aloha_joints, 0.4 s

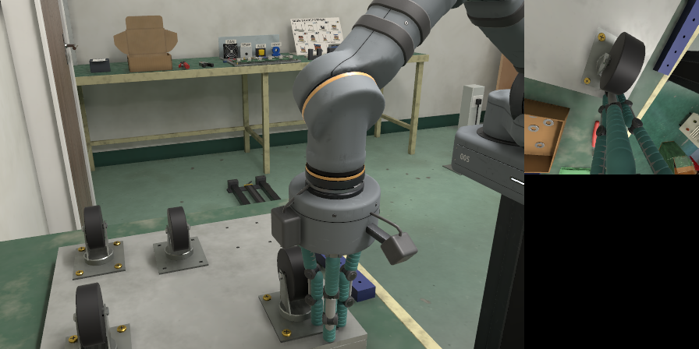R joints -57 43 44 89 -21 59 25, 540 209 826, -4 -9 -100, -39 -92 10, 19. Torso joints 695. Base. Camera 754 652 1215, -26 -90 -36, -96 29 -2
[-0.996, 0.748, 0.774, 1.550, -0.375, 1.032, 0.439, 0.15, 0.695, 0.000, 0.000, 0.000]

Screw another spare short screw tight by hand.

[-0.990, 0.726, 0.751, 1.599, -0.379, 0.981, 0.274, 0.15, 0.695, 0.000, 0.000, 0.000]
